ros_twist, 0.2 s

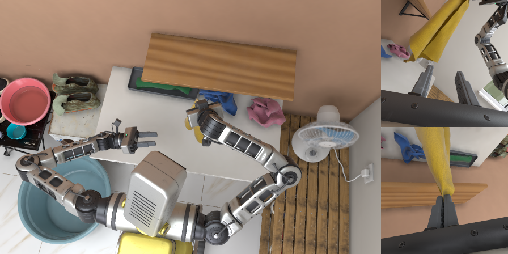R 444 -100 1220, 61 29 -74, -43 90 0, 3. L 357 71 1018, 18 -98 11, -87 -11 48, 42. Base. Camera -19 -168 2320, 32 7 -94, 16 -99 -2

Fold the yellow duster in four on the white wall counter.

right_twist: {linear: {x: 0.000, y: 0.000, z: 0.047}, angular: {x: 0.00, y: 0.00, z: 0.00}}
right_gripper: {position: 0.004}
left_twist: {linear: {x: 0.021, y: -0.046, z: -0.003}, angular: {x: -0.30, y: 0.35, z: 0.05}}
left_gripper: {position: 0.042}
cmd_vel: {linear: {x: 0.000, y: 0.000}, angular: {z: 0.00}}
